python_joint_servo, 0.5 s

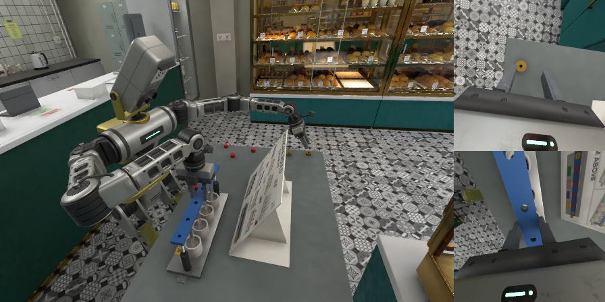R joints 99 33 -85 109 -79 97 -29, 389 -92 1014, 0 0 -100, 96 28 0, 35. L joints 82 62 -82 56 -96 60 6, 590 547 930, 48 9 -87, 19 -98 0, 51. Torso joints 385. Base. Camera 783 -521 1529, -46 72 -52, 86 51 -6
right.servo_j([1.736, 0.568, -1.480, 1.904, -1.384, 1.697, -0.504])
right.gripper.move(0.035)
left.servo_j([1.438, 1.079, -1.435, 0.970, -1.677, 1.046, 0.096])
left.gripper.move(0.051)
torso.move(0.385)
base.move(0.000, 0.000, 0.000)

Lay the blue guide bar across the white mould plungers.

right.servo_j([1.736, 0.568, -1.479, 1.903, -1.382, 1.698, -0.504])
right.gripper.move(0.021)
left.servo_j([1.377, 0.983, -1.426, 0.764, -1.646, 0.977, 0.036])
